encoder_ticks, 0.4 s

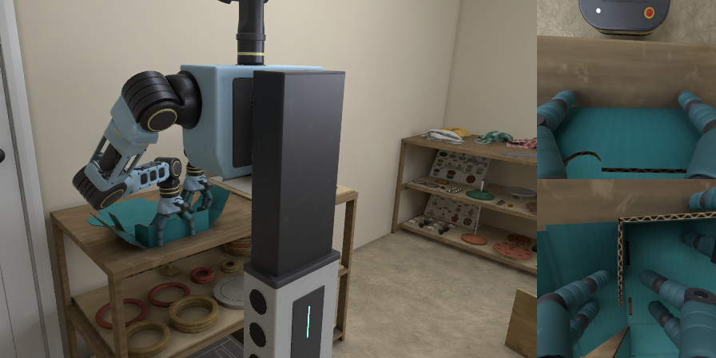R joints 41 25 -62 87 47 -90 -38, 455 -105 49, 0 0 -100, 2 100 0, 27, tips 18 -23 130, 19 21 131, -19 31 132, -19 -37 130. L joints 39 17 -71 87 46 -89 -26, 385 26 17, -7 -1 -100, -3 100 -1, 100, tips 18 58 131, 19 -58 131, -19 -57 131, -19 59 131. Torso joints 767. Base. Camera -687 622 565, 70 -65 -28, -68 -74 2
2518,2332,1340,3040,2584,1028,1618,27,18,-23,130,19,21,131,-19,31,132,-19,-37,130,2491,2237,1242,3035,2567,1039,1757,100,18,58,131,19,-58,131,-19,-57,131,-19,59,131,767,0,0,2048

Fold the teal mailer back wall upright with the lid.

2525,2333,1346,3045,2591,1015,1618,29,18,-23,131,19,23,131,-19,24,131,-19,-38,131,2489,2221,1240,2988,2579,1049,1735,100,18,57,131,19,-58,131,-19,-61,131,-19,53,133,766,0,0,2048
